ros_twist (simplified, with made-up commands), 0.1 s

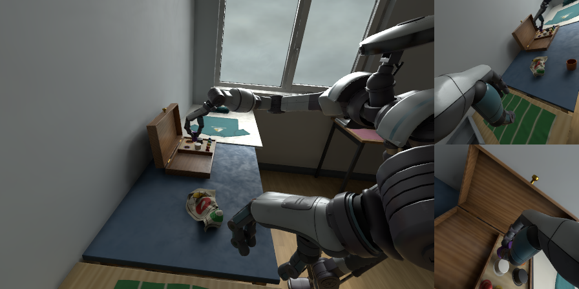R 814 -358 918, -1 2 -100, 100 1 -1, 10, tips 22 40 153, 30 66 153, 6 75 154. L 534 490 1081, 7 -4 -100, -82 57 -8, 50, tips 21 -23 153, 30 -93 154, 6 -93 154. Base. Camera 626 728 1401, 4 -90 -44, -99 -8 7

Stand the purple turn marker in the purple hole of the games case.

right_twist: {linear: {x: 0.129, y: -0.098, z: -0.074}, angular: {x: 0.03, y: 0.03, z: -0.26}}
right_gripper: {position: 0.000}
right_thumb: {thumb_x: 0.000, thumb_y: 0.000, thumb_z: 0.000}
right_index: {index_x: 0.000, index_y: 0.000, index_z: 0.000}
right_middle: {middle_x: 0.000, middle_y: 0.000, middle_z: 0.000}
left_twist: {linear: {x: 0.000, y: 0.000, z: 0.000}, angular: {x: 0.00, y: 0.00, z: 0.00}}
left_gripper: {position: 0.049}
left_thumb: {thumb_x: 0.000, thumb_y: 0.000, thumb_z: 0.000}
left_index: {index_x: 0.000, index_y: 0.000, index_z: 0.000}
left_middle: {middle_x: 0.000, middle_y: 0.000, middle_z: 0.000}
cmd_vel: {linear: {x: 0.000, y: 0.000}, angular: {z: 0.00}}
